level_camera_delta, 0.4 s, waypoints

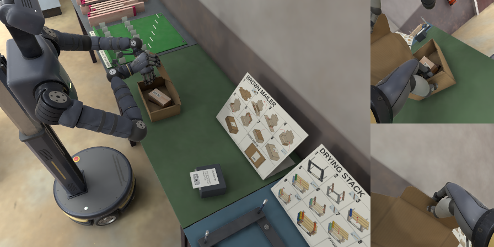R -143 866 1063, 79 50 36, 44 -87 23, 0, tips 15 38 125, 21 50 125, 5 50 123, -14 49 122, -28 51 110. L -228 1074 1135, 10 98 -19, -43 21 88, 3, tips 15 -35 123, 21 -53 125, 4 -55 125, -12 -56 122, -28 -60 109. Base. Camera 1933, 0 79 61, 100 0 0

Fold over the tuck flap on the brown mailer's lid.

R489521495515500473500t506545472i497477487m500492496r503491495l502495498 L500502500500499500497t506460477i498524487m500513493r501508497l500501499
